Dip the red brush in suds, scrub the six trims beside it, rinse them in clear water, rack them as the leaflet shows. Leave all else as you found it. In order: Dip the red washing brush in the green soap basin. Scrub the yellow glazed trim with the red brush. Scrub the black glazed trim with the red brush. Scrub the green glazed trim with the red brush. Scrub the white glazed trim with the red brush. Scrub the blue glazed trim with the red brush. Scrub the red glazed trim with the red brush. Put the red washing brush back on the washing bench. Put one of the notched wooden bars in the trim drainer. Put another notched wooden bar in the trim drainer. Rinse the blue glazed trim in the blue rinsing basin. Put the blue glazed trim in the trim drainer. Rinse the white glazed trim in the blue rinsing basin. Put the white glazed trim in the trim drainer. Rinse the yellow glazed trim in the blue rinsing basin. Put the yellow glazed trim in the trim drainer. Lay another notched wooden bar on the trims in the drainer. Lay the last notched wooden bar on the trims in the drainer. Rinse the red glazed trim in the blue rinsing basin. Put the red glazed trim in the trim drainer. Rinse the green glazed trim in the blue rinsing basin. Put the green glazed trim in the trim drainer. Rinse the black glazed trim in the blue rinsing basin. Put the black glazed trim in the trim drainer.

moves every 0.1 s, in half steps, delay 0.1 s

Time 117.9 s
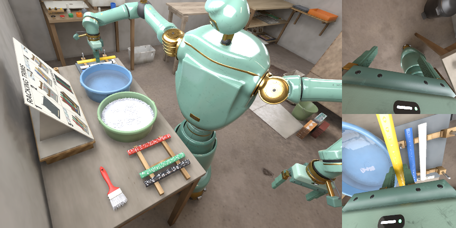C544 R411657510501600499447501585023e477586533 L629650319499600500405499530110e679565362

R438502591e472520483
R438500589e466520476
R448502576
R462502556
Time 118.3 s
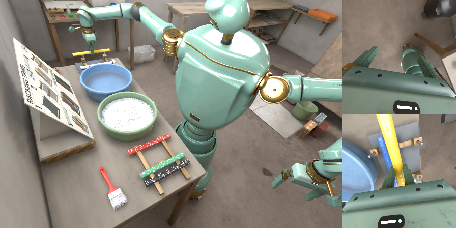C544 R399657529501600499447501585023e469590527 L629650319499600500405499530110e679565362

R479500529502500502500
hold
hold
hold
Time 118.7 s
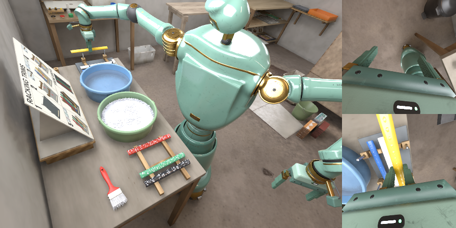C544 R396657532500600500447500585023e467591526 L630650319500600500405500530110e679565362

hold
hold
hold
hold
